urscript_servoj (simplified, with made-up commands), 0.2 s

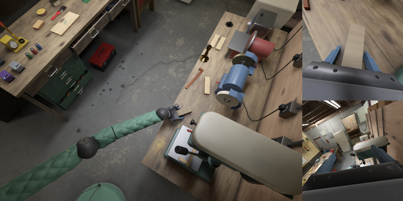R joints 20 80 64 141 84 -93 -130, 340 -498 810, 100 -5 -7, -6 -99 -15, 110. L joints 65 -20 -71 22 -116 30 -10, 1022 -392 16, 51 -54 -67, -73 -68 0, 71. Torso joints 811. Camera 569 -369 1204, 36 17 -92, 39 -92 -2
right: servoj([0.3483, 1.3991, 1.1206, 2.4524, 1.4597, -1.6275, -2.2692])
right: rq_move(0)
left: servoj([1.1378, -0.3438, -1.2368, 0.3906, -2.0260, 0.5267, -0.1822])
left: rq_move(91)
set_torso([0.811])

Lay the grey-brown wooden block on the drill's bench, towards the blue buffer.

right: servoj([0.3480, 1.4000, 1.1201, 2.4521, 1.4596, -1.6267, -2.2687])
left: servoj([1.1382, -0.3460, -1.2340, 0.3851, -2.0212, 0.5280, -0.1900])
